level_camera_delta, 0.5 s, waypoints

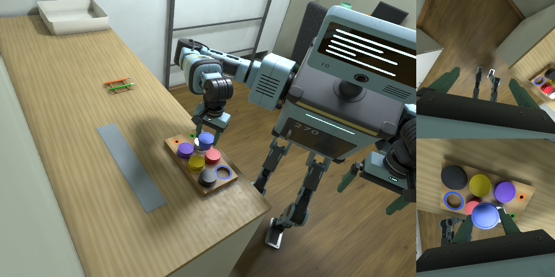R 104 670 683, -1 100 0, -90 -1 44, 56. L 477 510 373, 0 100 0, -90 0 44, 110. Base. Camera 791, 11 70 71, 99 -16 0

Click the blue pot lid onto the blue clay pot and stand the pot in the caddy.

R574509419500468500488 L500499500500500500500 B500500500
